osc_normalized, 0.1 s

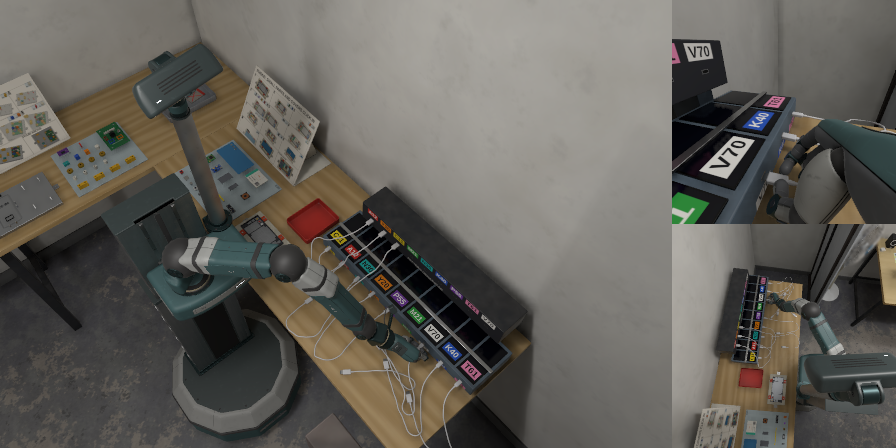R 614 451 29, 4 64 -77, 100 -7 0, 2, tips 16 34 107, 19 57 108, 6 45 63. Base. Camera 998 -147 1703, -46 34 -82, 63 77 -3

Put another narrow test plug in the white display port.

[-0.001, 0.006, 0.000, 0.002, 0.030, -0.012, 1.00, 0.000, 0.000, 0.000, 0.000, 0.000, 0.000, 0.000, 0.000, 0.000, 0.000, 0.000, 0.000]
